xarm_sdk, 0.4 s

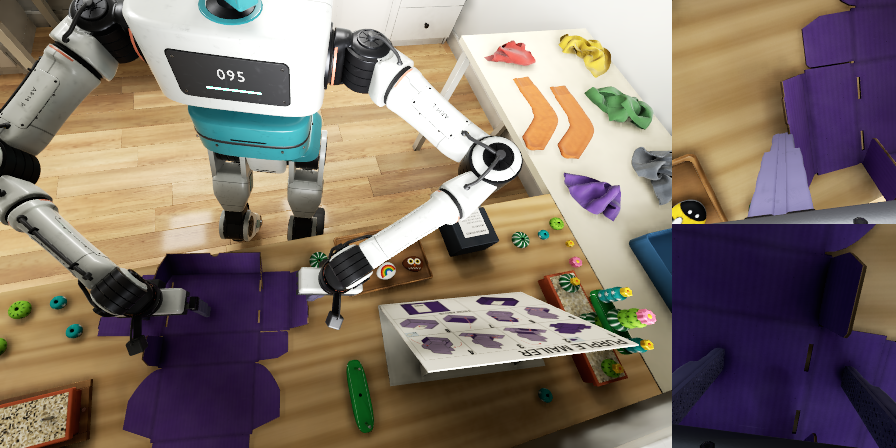R 503 -143 15, 1 0 -100, 12 -99 0, 128. L 448 177 60, 3 -23 -97, 10 -97 24, 0. Base. Camera 589 163 819, -41 8 -91, -5 99 11
right.set_servo_cartesian([503.4, -142.9, 14.7, -180.0, -0.3, 6.6])
right.set_gripper_position(849)
left.set_servo_cartesian([447.6, 176.7, 60.0, 166.3, -0.3, 5.9])
left.set_gripper_position(0)
base.move(0.0, 0.0, 0.0)

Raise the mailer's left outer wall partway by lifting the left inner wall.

right.set_servo_cartesian([501.2, -142.9, -1.3, -179.9, 0.2, 6.5])
right.set_gripper_position(850)
left.set_servo_cartesian([449.8, 158.7, 54.6, 158.2, -0.1, 6.1])
